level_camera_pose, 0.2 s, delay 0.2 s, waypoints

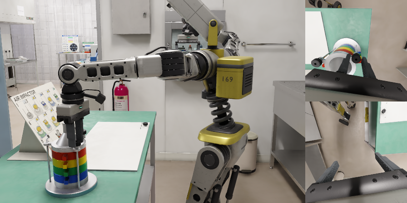R 200 124 1818, 0 100 0, -100 0 -7, 110. L -237 317 906, 1 100 0, -29 0 -96, 34. Base. Camera 496, 0 21 98, 100 1 0
R550531704500600500400500493110 L441579477501600500471500404034 B500500500

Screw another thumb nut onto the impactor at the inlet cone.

L441579477501600500475500403034
